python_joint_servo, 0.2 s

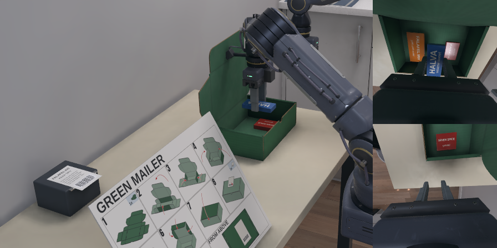R joints 20 28 27 91 -27 68 -81, 483 -233 135, -3 13 -99, 99 12 -1, 31. L joints -16 56 29 72 -42 75 60, 510 -49 108, 0 0 -100, 10 -99 0, 40. Torso joints 458. Base. Camera -305 1340 832, 55 -71 -44, -81 -59 -6
right.servo_j([0.344, 0.493, 0.465, 1.591, -0.470, 1.190, -1.414])
right.gripper.move(0.031)
left.servo_j([-0.277, 0.974, 0.508, 1.254, -0.728, 1.304, 1.043])
left.gripper.move(0.040)
torso.move(0.458)
base.move(0.000, 0.000, 0.000)

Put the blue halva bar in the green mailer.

right.servo_j([0.344, 0.494, 0.465, 1.590, -0.470, 1.190, -1.414])
left.servo_j([-0.270, 0.996, 0.493, 1.273, -0.739, 1.263, 1.053])
left.gripper.move(0.037)
